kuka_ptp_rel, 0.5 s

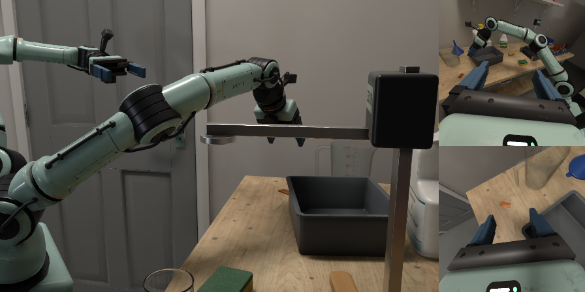R joints 23 39 56 56 -46 60 168, 597 -192 184, 56 28 -78, 46 -89 0, 72. L joints -28 -18 -24 110 53 71 84, 273 94 352, 20 -96 -19, -98 -19 -3, 94. Torso joints 299. Camera -93 -1034 401, 49 84 -21, 86 -51 -1

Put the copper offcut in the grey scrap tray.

R: PTP_REL {A1 -22.43, A2 -2.07, A3 -39.99, A4 1.47, A5 20.37, A6 -14.41, A7 3.19}
R: GRIP(76.1)
L: PTP_REL {A1 -0.01, A2 0.06, A3 -0.03, A4 -0.03, A5 0.03, A6 0.02, A7 -0.03}
